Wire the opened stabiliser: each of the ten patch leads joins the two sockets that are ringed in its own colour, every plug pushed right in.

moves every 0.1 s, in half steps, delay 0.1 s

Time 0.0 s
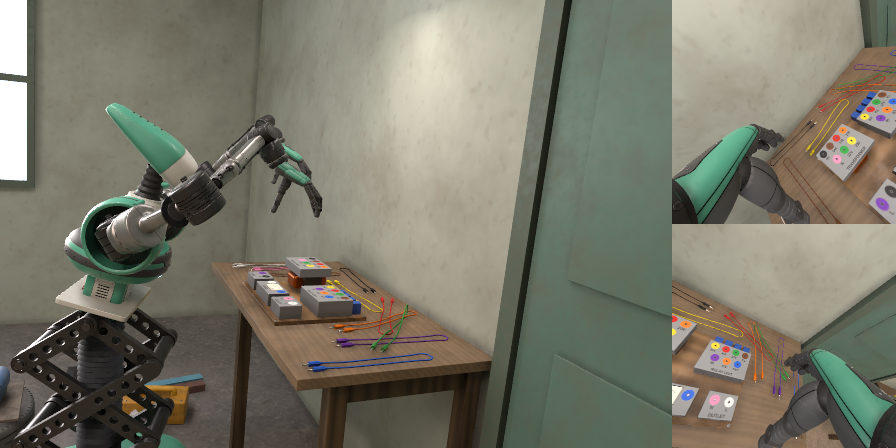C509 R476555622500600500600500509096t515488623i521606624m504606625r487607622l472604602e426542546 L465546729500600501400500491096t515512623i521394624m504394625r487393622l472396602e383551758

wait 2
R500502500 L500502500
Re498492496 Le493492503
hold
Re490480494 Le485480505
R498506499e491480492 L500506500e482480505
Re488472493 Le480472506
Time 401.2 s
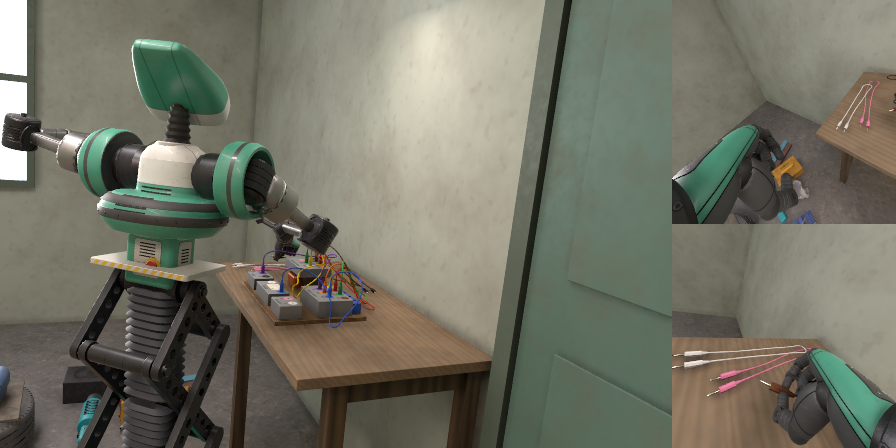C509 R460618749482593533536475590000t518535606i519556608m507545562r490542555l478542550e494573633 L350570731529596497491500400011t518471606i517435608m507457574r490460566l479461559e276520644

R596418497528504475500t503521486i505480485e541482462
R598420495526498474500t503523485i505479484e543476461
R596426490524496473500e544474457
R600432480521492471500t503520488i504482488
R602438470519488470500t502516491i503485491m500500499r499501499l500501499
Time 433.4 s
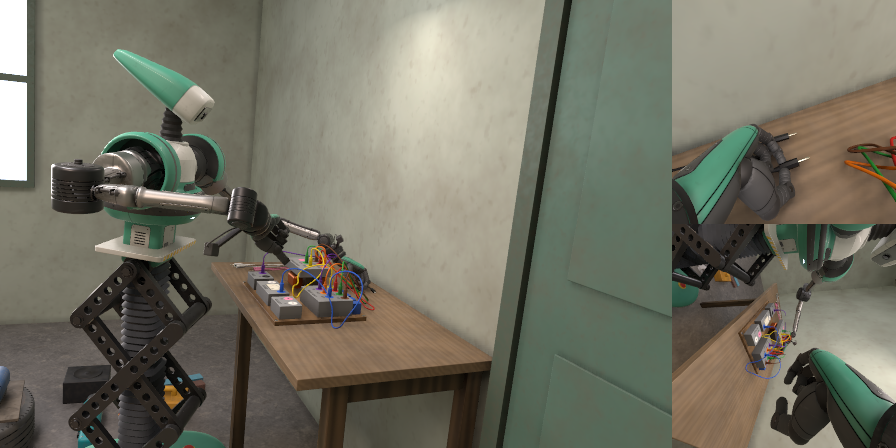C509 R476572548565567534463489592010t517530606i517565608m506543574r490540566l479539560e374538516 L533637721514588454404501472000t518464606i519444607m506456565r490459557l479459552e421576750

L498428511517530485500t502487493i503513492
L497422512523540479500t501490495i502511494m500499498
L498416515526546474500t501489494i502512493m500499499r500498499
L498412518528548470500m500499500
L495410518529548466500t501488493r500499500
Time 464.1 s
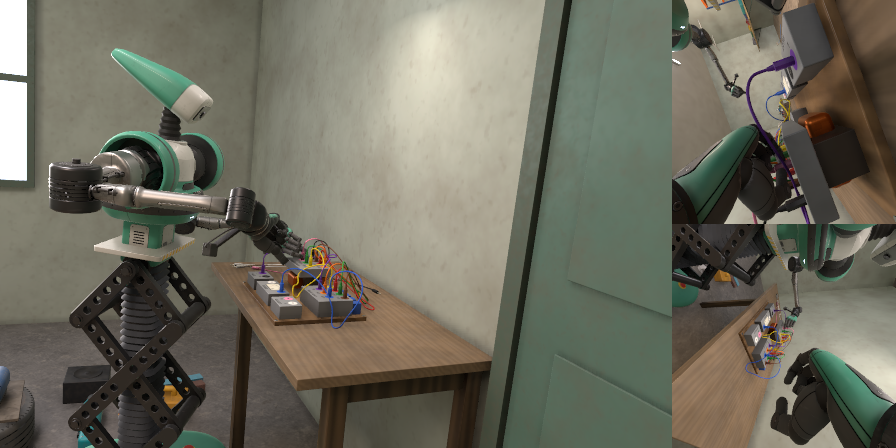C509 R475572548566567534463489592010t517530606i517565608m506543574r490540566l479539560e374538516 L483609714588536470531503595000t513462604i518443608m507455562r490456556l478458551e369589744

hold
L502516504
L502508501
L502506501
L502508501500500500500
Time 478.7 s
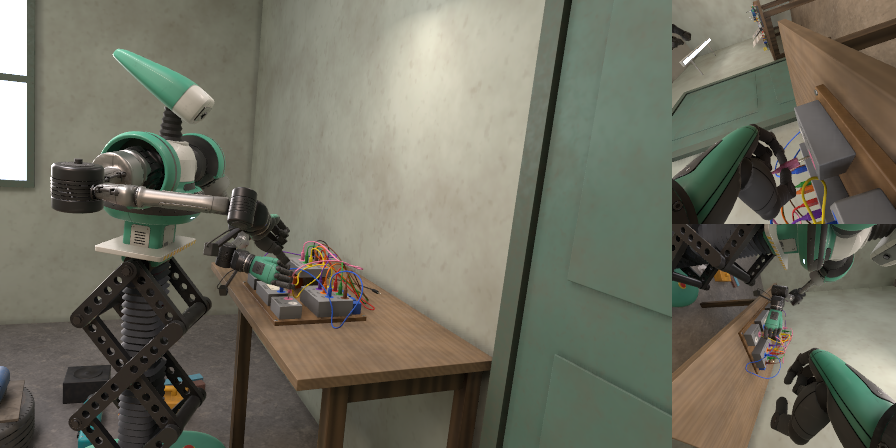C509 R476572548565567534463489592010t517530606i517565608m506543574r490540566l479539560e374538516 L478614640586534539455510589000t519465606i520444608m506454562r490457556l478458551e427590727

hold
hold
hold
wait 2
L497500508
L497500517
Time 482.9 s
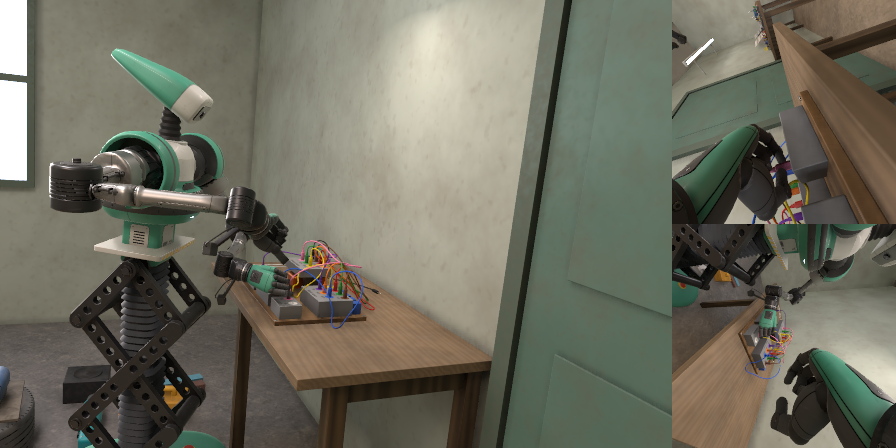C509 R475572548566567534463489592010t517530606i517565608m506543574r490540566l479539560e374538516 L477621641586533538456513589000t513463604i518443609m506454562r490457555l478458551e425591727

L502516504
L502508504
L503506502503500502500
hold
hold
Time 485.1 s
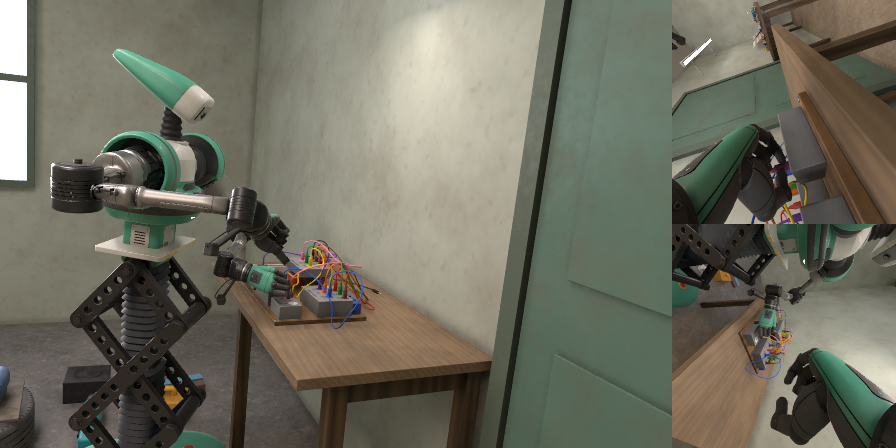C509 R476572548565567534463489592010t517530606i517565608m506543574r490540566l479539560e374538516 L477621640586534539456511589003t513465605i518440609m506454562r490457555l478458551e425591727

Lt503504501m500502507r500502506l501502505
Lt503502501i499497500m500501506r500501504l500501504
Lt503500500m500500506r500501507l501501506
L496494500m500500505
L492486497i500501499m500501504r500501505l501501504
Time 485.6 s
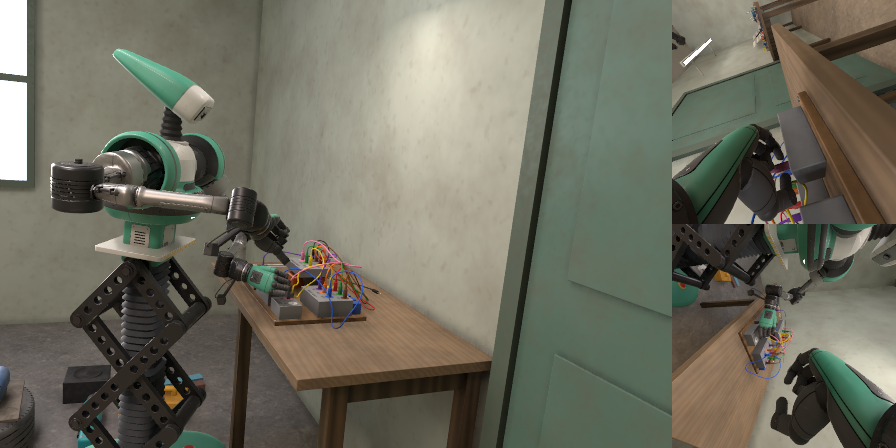C509 R476572548565567534463489592010t517530606i517565608m506543574r490540566l479539560e374538516 L477621640586534539456511589010t517470606i517434608m506456571r490459563l479461557e425591727

L488466493502502504500l500500502
L491442485506504509500m500500501
L507426481510508518500
L532422480515514528500e548468492
L554416478517520537500e563452490
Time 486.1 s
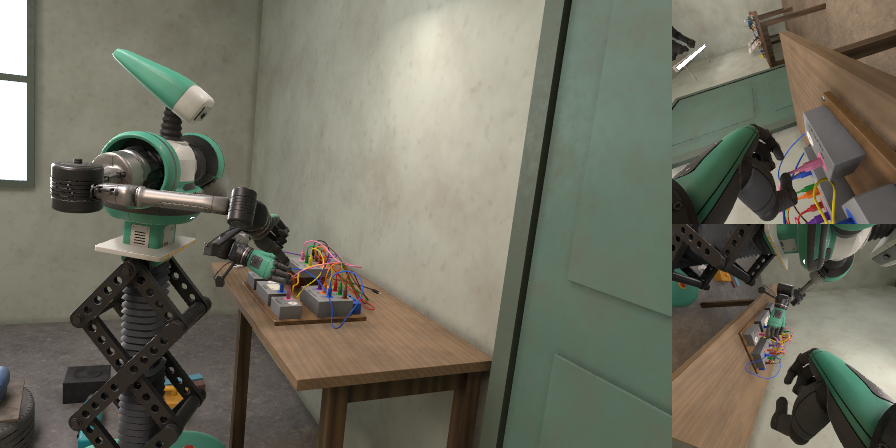C509 R476572548565567534463489592010t517530606i517565608m506543574r490540566l479539560e374538516 L476609637584540537459503591010t517470606i518435608m507457574r490460566l479461559e428590726

L570404476514526542500e571440486
L575398474504526545500e568436482
L576398477497522543500e561436479
L572406491487518539500
L566420516480514535500
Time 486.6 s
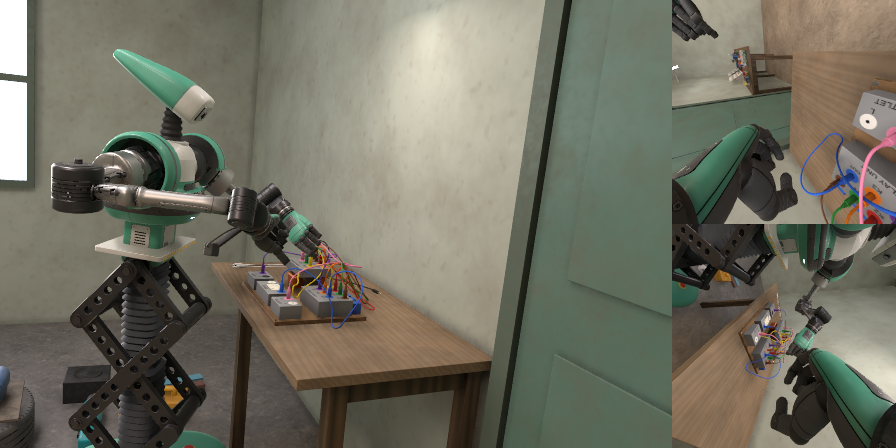C509 R476572548565567534463489592010t517530606i517565608m506543574r490540566l479539560e374538516 L495585631571566524480486597010t517470606i518435608m507457574r490460566l479461559e445575722

L553440550475508532500
L544458584471500527500
L538476609466492524500
L532484622463486521500
L529488627461482520500
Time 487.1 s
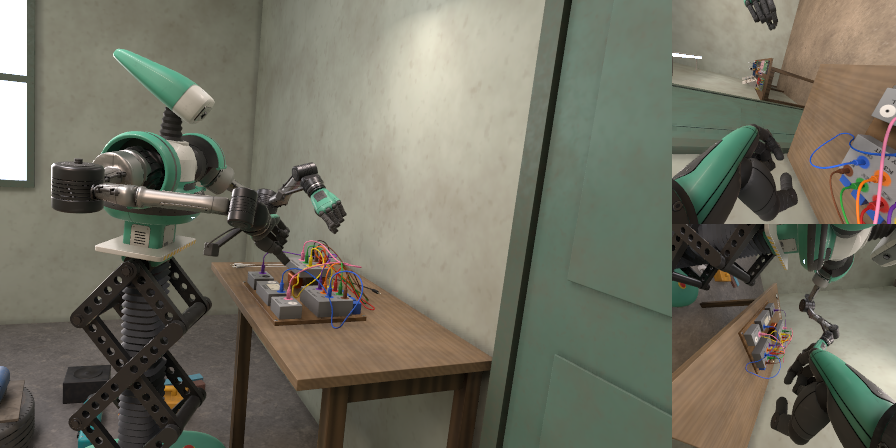C509 R476572548565567534463489592010t517530606i517565608m506543574r490540566l479539560e374538516 L507573649553585503483507598010t517470606i518435608m507457574r490460566l479461559e443569734

L529488630462476519500
L529488630462472519500
L529488630461468520500
L529490630463464521500
L530490628463462521500
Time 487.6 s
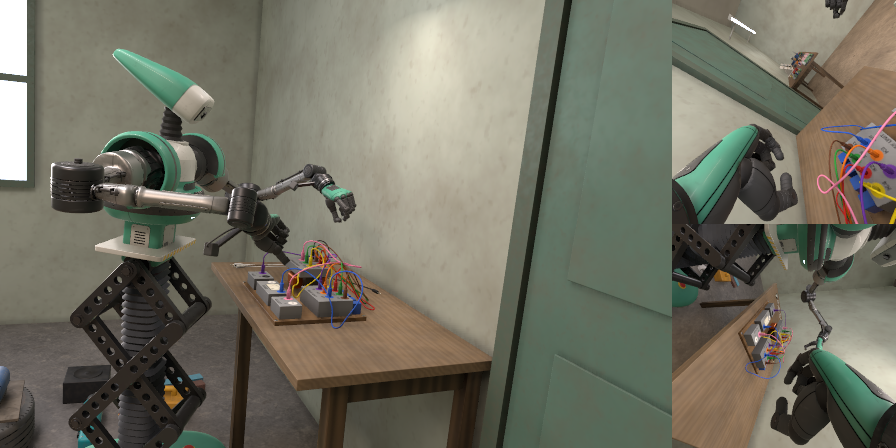C509 R476572548565567534463489592010t517530606i517565608m506543574r490540566l479539560e374538516 L513570682540590483457535583010t517470606i518435608m507457574r490460566l479461559e424567755

L529488627463462521500
L529490627464460522500
L529500618467458522500
L534514604470458521500
L538538578472458522500
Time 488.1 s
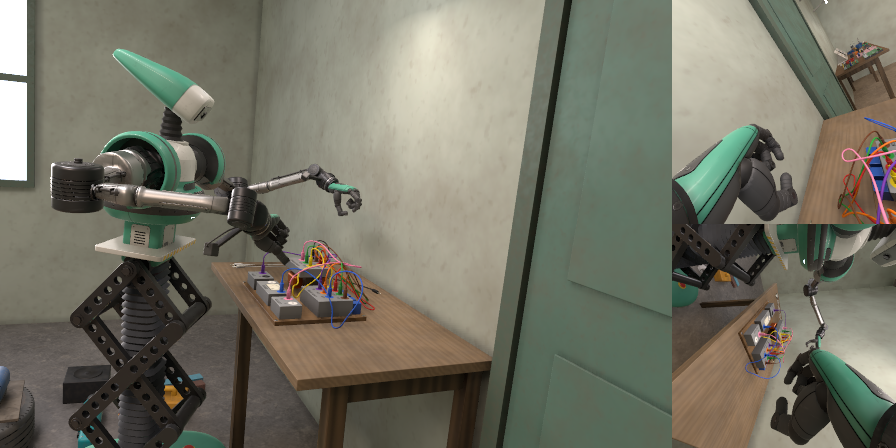C509 R476572548565567534463489592010t517530606i517565608m506543574r490540566l479539560e374538516 L520569713532588466425546548010t517470606i518435608m507457574r490460566l479461559e411563763

L545564552473456523500
L549590527477454526500
L553608510478452527500
L555618499481450526500
L555620495485450528500
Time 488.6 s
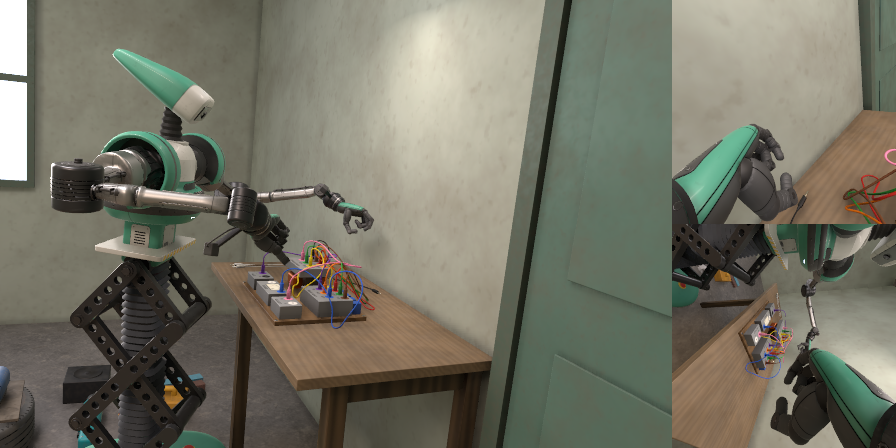C509 R476572548565567534463489592010t517530606i517565608m506543574r490540566l479539560e374538516 L532589724529586458406533503010t517470606i518435608m507457574r490460566l479461559e412567760

L555618495485452531500
L555616495487452532500
L546614494489458529500
L538608493492468523500
L525596494495480516500
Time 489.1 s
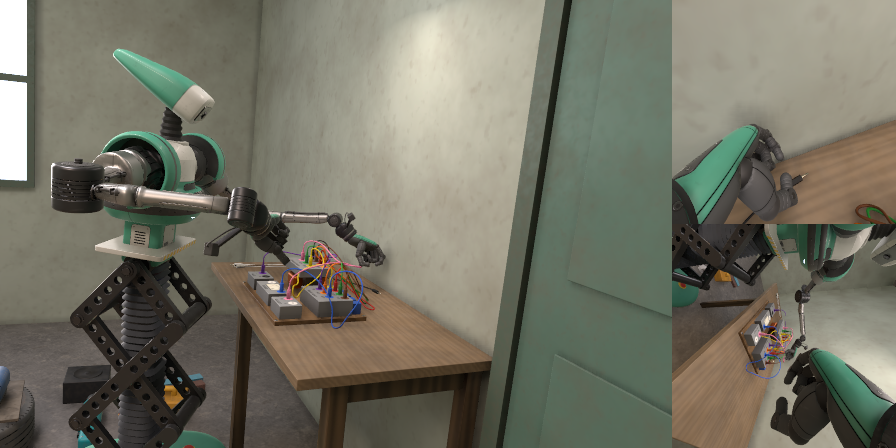C509 R476572548565567534463489592010t517530606i517565608m506543574r490540566l479539560e374538516 L545619724523587456408505462010t517470606i518435608m507457574r490460566l479461559e425578746

L516576494
L506554494502498501500
L502534497
L500518500
hold
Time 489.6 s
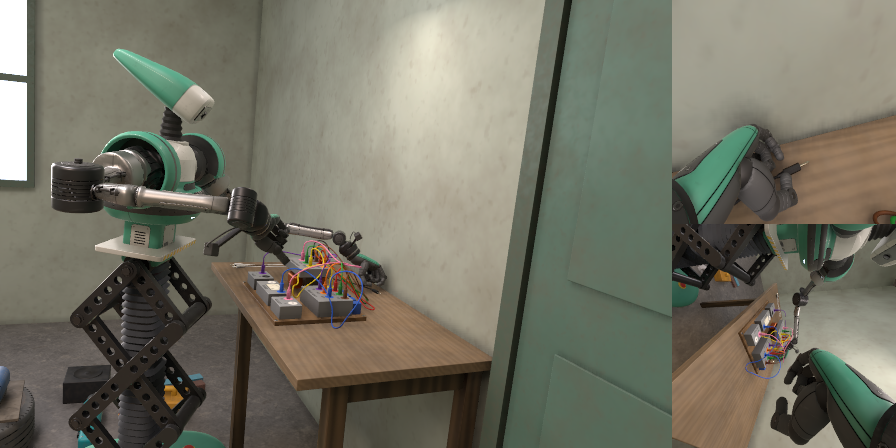C509 R476572548565567534463489592010t517530606i517565608m506543574r490540566l479539560e374538516 L548634724521587456410500456010t517470606i518435608m507457574r490460566l479461559e431581736

hold
hold
hold
L500508496499492502500
L503518492499488502500
L502522494500490500500
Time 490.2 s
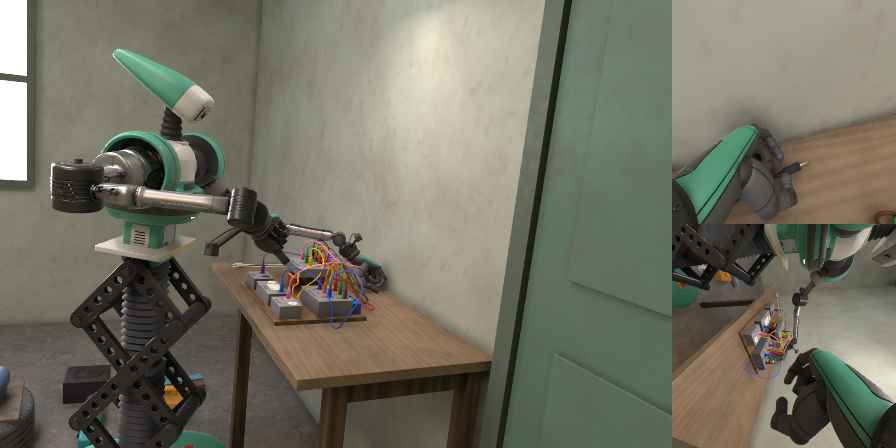C509 R476572548565567534463489592010t517530606i517565608m506543574r490540566l479539560e374538516 L548635723522587457411500454010t517470606i518435608m507457574r490460566l479461559e431582736

L501518498
L500514500
L500508500
hold
Lt500501501i500500501
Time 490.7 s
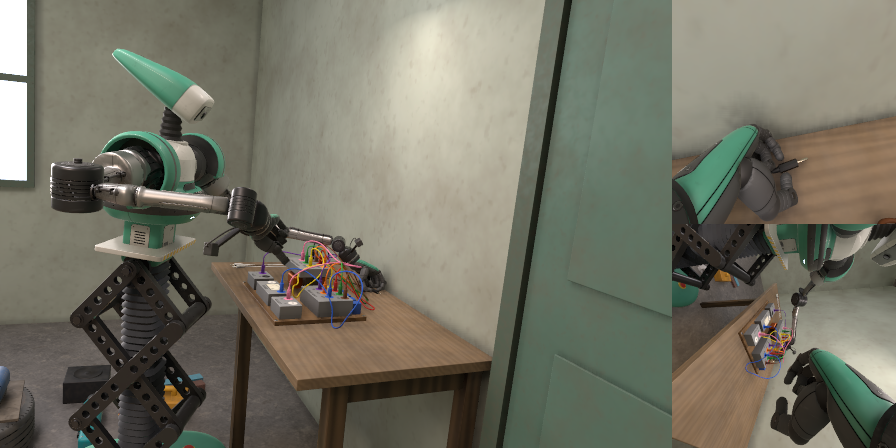C509 R476572548565567534463489592010t517530606i517565608m506543574r490540566l479539560e374538516 L548639722524587458413500450010t518470606i518435607m507457574r490460566l479461559e431583733

Lt500498501i500502501
Lt500496501i500504501
Li501504500
Lt500496500i501505500
Li500505500
Lt499498500i500504500
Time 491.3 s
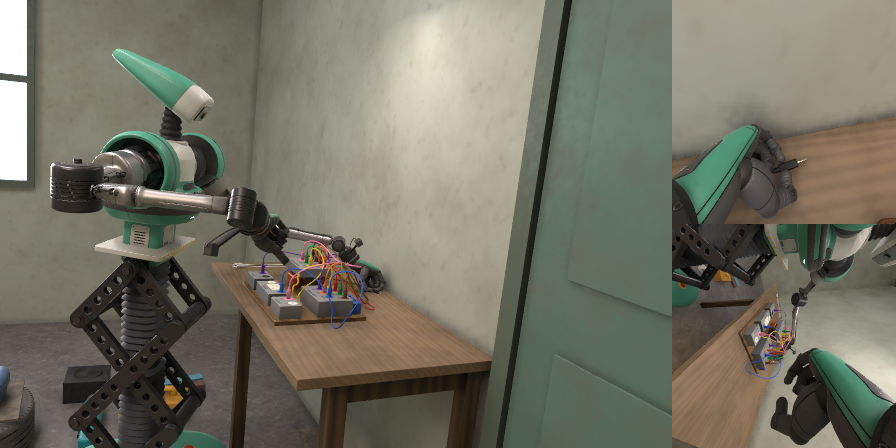C509 R476572548565567534463489592010t517530606i517565608m506543574r490540566l479539560e374538516 L548639722524587458413500450004t518467606i519440607m507457574r490460566l479461559e431583733

Lt499501500i499500500
Lt500493496i501508496m500500499r500500499l500500499
Lt501484490i503516490m500500497r500500497l501500497
Lt503478485i505521485
Lt503477486i505522485m500500497r500500497l501499497
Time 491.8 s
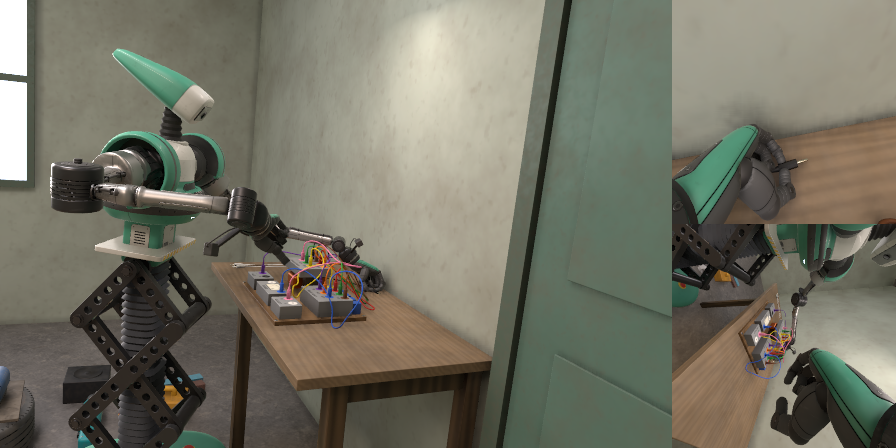C509 R476572548565567534463489592010t517530606i517565608m506543574r490540566l479539560e374538516 L548639723524587458413500450000t518464605i519443607m507456572r490460564l479461558e431583733

Lm500500497r500500497l501500498
Lt503478486m500500497r500500497l500500498
Lm500500497r500500497l500500498
hold
L497504501m500500497r500499497l500499498
L497494501
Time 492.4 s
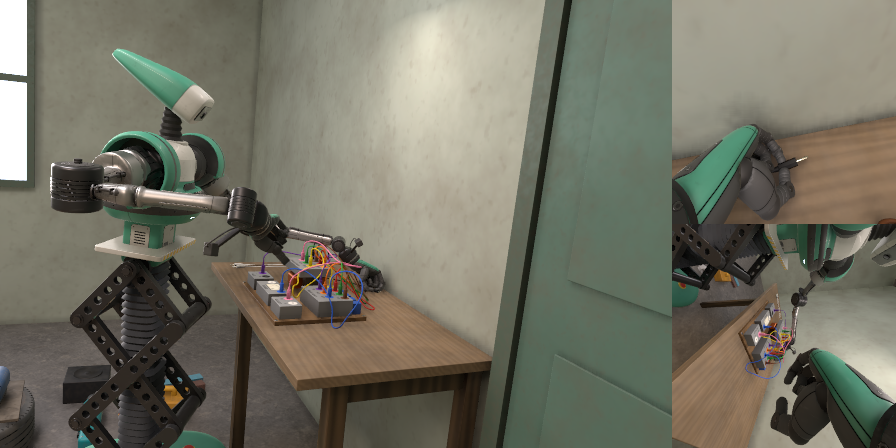C509 R476572548565567534463489592010t517530606i517565608m506543574r490540566l479539560e374538516 L548639722525587458413500450000t518464605i519444607m507456567r490460560l479460554e431583733

L497478501t503478485m500500497l500499498
L496448500t503479486i505520485m500499498r499499498
L492424497t502483490i504517489m500499498l500499498
L489408495t502488493i503513492m500499498r500499498
L485406493t502487492i503514491m500499498r500499499l500499499
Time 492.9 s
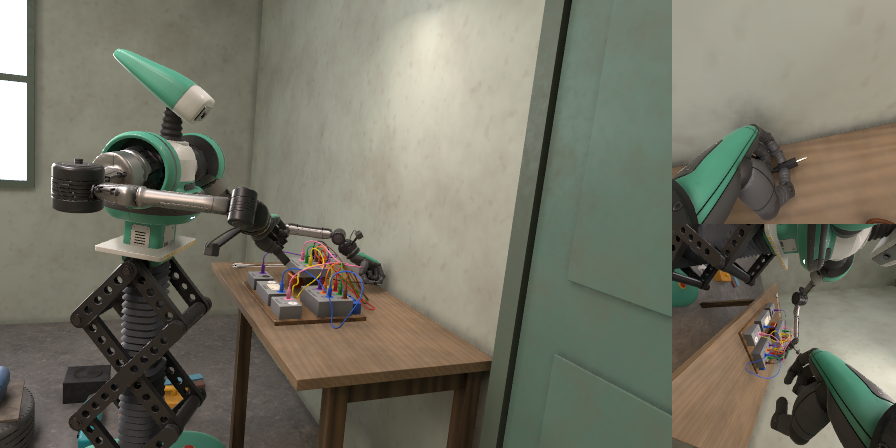C509 R476572548565567534463489592010t517530606i517565608m506543574r490540566l479539560e374538516 L547630722524587458413500450000t518464605i519444607m507456563r490459556l478459551e429582737

L481406493t502484490i504516489m500499499r500498499e489478536
L479410492t502482489i504518488
L481414493t503480487i505520486m500500501
L483424494t503478485i505521484r500500501
L487444494l500500501
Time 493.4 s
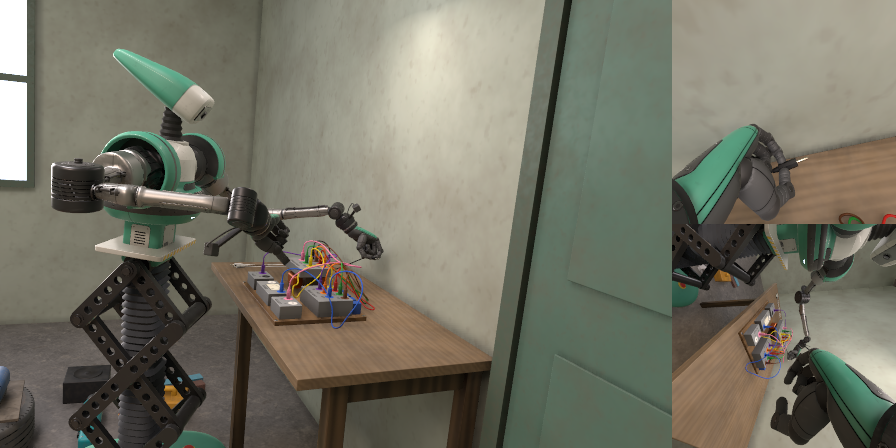C509 R476572548565567534463489592010t517530606i517565608m506543574r490540566l479539560e374538516 L543607720524587458413500450000t518464605i519444607m507454562r490457555l478458550e426578745

L490466496t502481488i504519487
L497484498t502485491i503515490m500500498r499499498l500500499
Lt501489494i502511493
L500498500t501490495i502510494m500500499r500499499l500500499
Lm500500501l501500501
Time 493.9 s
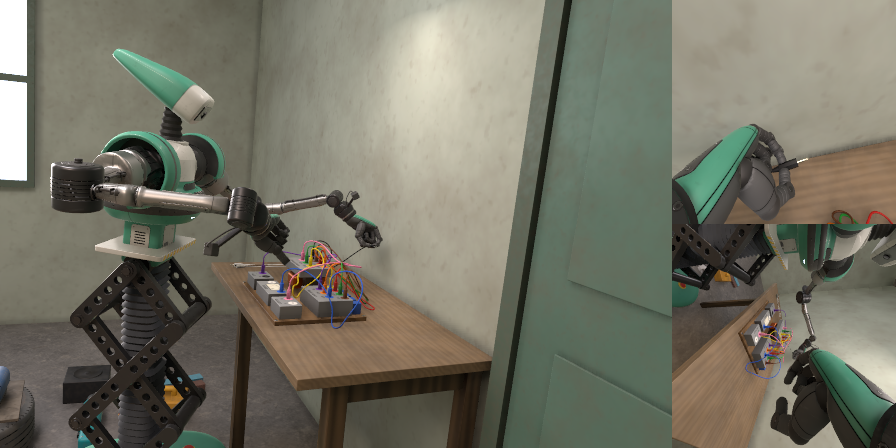C509 R476572548565567534463489592010t517530606i517565608m506543574r490540566l479539560e374538516 L541598720524587458413500450000t518464606i521444608m507455561r490456554l478458550e426576747

hold
hold
hold
Lt503489494m500500501r500501501
hold
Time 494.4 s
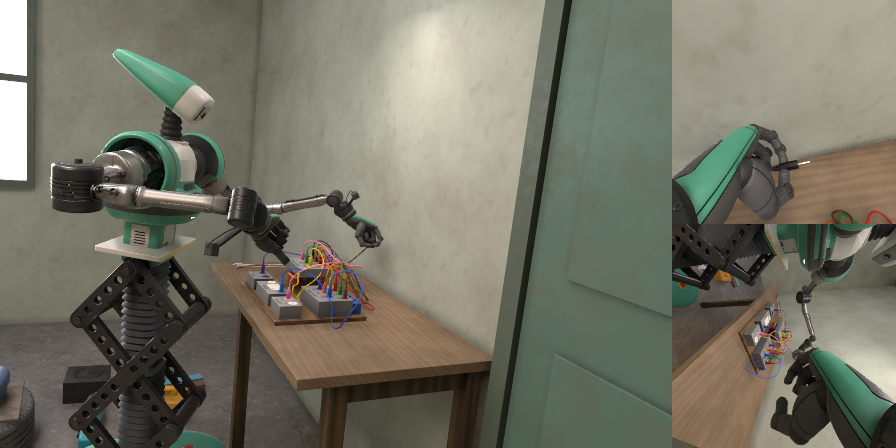C509 R476572548565567534463489592010t517530606i517565608m506543574r490540566l479539560e374538516 L541598719524587458413500450000t516464606i522444607m507455562r490456555l478458550e426576747

B498500505
B494498518
B488496536
B483495552
B479494561
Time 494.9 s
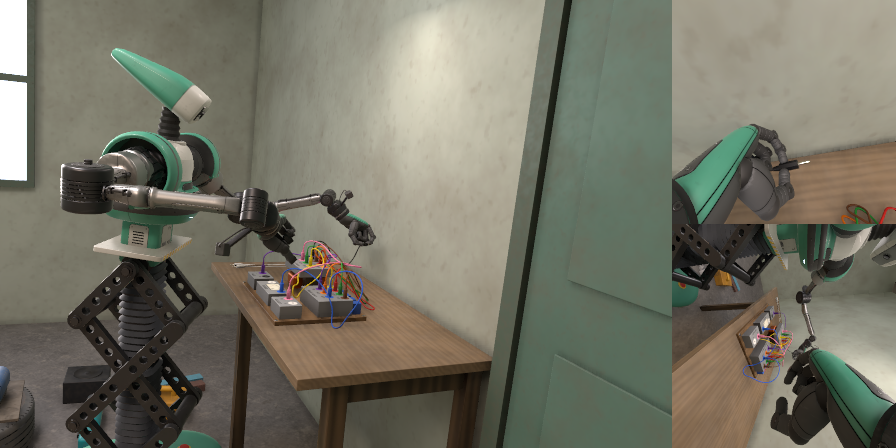C509 R480572555563568539457489589010t517530606i517565608m506543574r490540566l479539560e378538516 L532598730527587460417500445000t517464606i522444607m507455563r490457556l478458551e419576749

Lt504489494i499510494 B479494562
B481494555
B486496542
B492498524
hold
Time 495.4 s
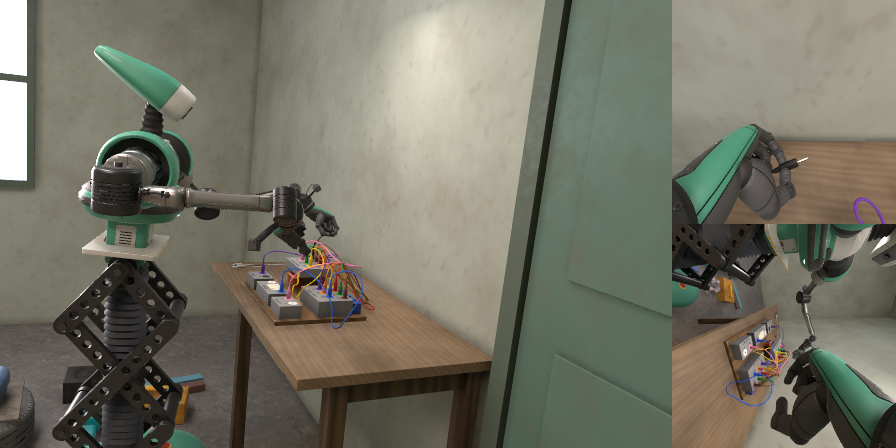C509 R484572573555567550441489580010t517530606i517565608m506543574r490540566l479539560e394538517 L503598756534587465429500430000t519465606i519444607m507455563r490457556l478458551e387576753

hold
hold
hold
hold
hold
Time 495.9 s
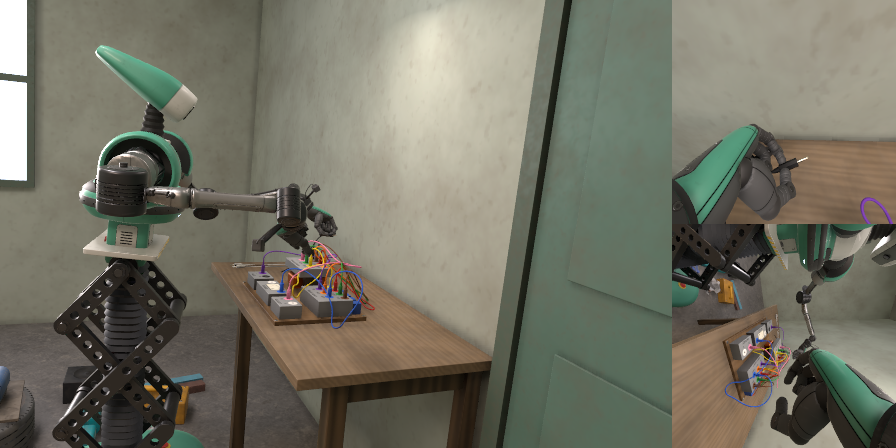C509 R485572574554567550440489579010t517530606i517565608m506543574r490540566l479539560e395538517 L503598757534587465429500430000t519465606i519444607m507455563r490457556l478458551e385576753

hold
hold
L496494500506500499500
L488484497515500495500
L475472494529500492500
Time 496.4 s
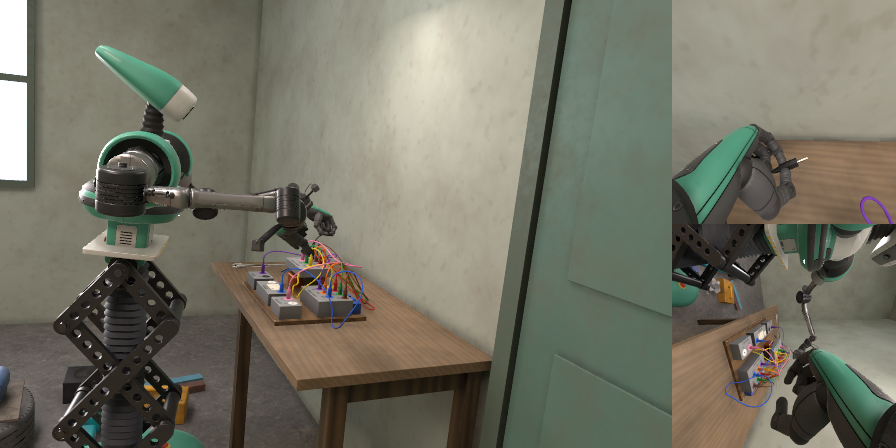C509 R485572574554567550440489579010t517530606i517565608m506543574r490540566l479539560e395538517 L503597756535588468429502430000t519465606i519444607m507455563r490457556l478458551e385576753

L465460492541498488500
L454448490552498481500
L448440486559498478500t502487492i502512493
L445440479564496477500t503484490i503514491
L444448472565492475500t503482489i503516489
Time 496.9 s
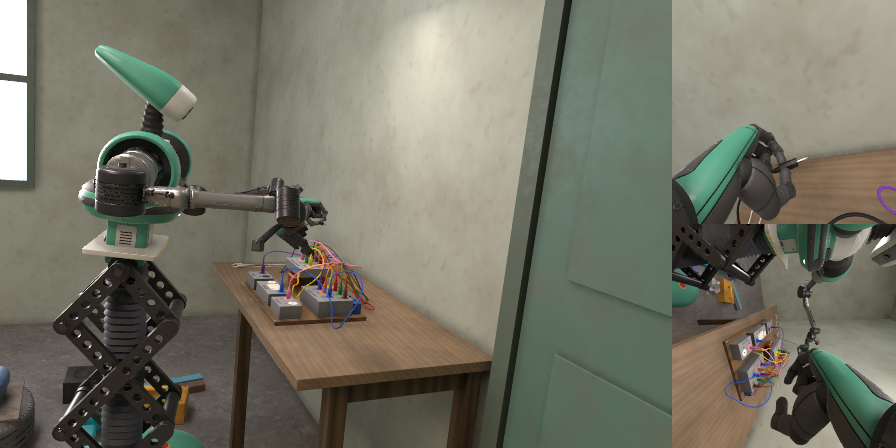C509 R485572574554567550440489579010t517530606i517565608m506543574r490540566l479539560e395538517 L492585755548587507433541438000t519464606i519444607m507455563r490457556l478458551e373574758

L447464460564492477500t503480487i504518487
L452478448565492480500t503478485i505520485
L456494434563492486500t503477484e496528481
L460506425560492491500i505521485e507534474
L463510420558492501500e515536469
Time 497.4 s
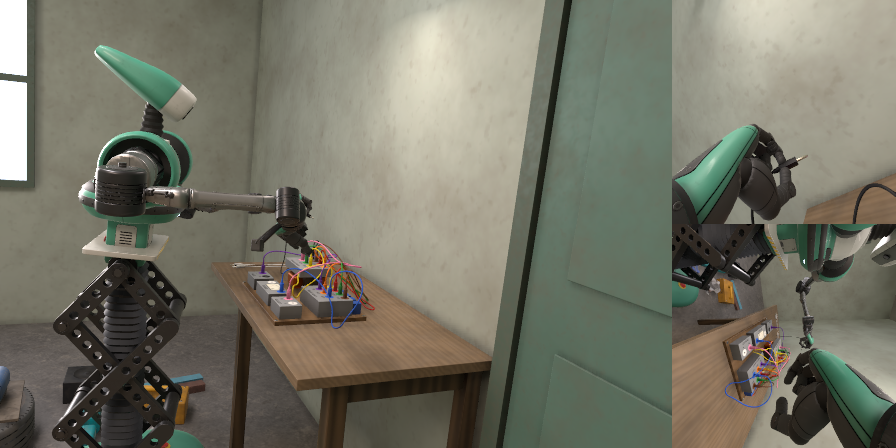C509 R485572574554567550440489579010t517530606i517565608m506543574r490540566l479539560e395538517 L480577744559560554447579470000t519464605i519444607m507455563r490457556l478458551e366577757

L464512418554492513500e520536468
L464510418551492525500
L464510418547492534500
L464508418543492544500
L465508421540492549500t503479485i505520485
